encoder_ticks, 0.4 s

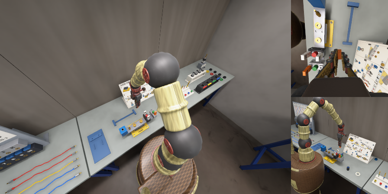R joints 9 4 35 103 2 38 -109, 512 -68 1063, 2 1 -100, 99 15 2, 11. Torso joints 337. Base. Camera 41 149 1822, 52 -35 -78, -55 -84 0
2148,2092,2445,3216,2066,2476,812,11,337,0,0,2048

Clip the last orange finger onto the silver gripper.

2299,2028,2449,3282,2058,2483,754,0,337,0,0,2048
